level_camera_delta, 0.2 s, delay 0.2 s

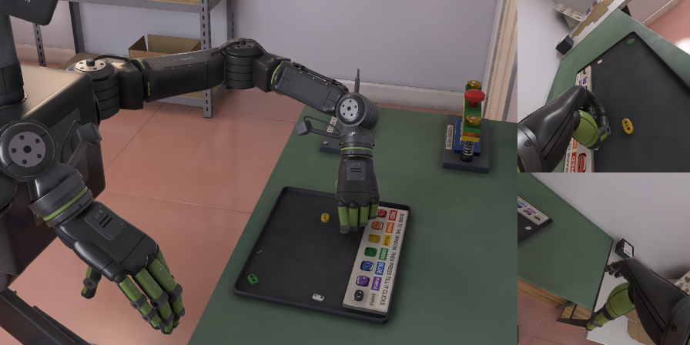R -152 578 657, 0 100 0, 94 0 -33, 96, tips 15 -12 123, 21 106 124, 4 106 125, -13 107 122, -28 104 102. L 164 783 1089, 1 100 -4, 9 4 100, 0, tips 18 -40 106, 19 -53 108, 6 -44 68, -10 -41 61, -21 -40 55. Base. Camera 789, 0 52 86, 100 0 0

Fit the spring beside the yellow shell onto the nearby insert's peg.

R500500500500500500500 L500492500t500498499i500502499m500500500r500500500l500500500 B500500500
